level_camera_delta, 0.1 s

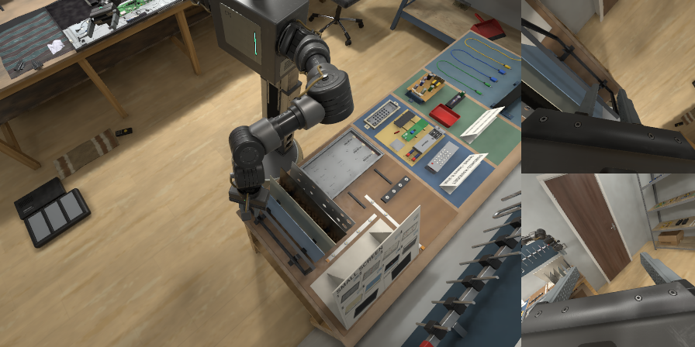R -689 698 1022, 6 7 -100, -97 23 -5, 110. L -58 800 258, -5 98 -17, -96 1 29, 35. Base. Camera 1121, -3 90 44, 100 3 0

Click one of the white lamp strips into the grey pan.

R501500498500500500500 L502501499500500500500 B500500551
